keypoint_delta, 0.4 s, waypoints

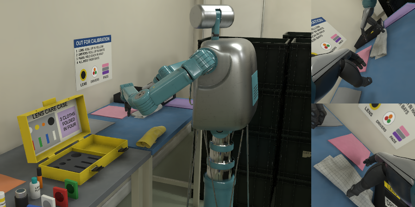R -50 571 2167, -5 100 2, -92 -5 40, 96, tips 22 -8 125, 22 107 124, 4 108 126. L -150 575 1959, -4 97 25, 15 26 -96, 40, tips 15 -19 124, 21 -74 125, 4 -74 125. Base. Camera 1462, 0 26 97, 100 -1 0

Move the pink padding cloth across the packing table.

R500500500t493496498i500499500m500498500 L500500500t500500500i500500500m500500500 B511504499
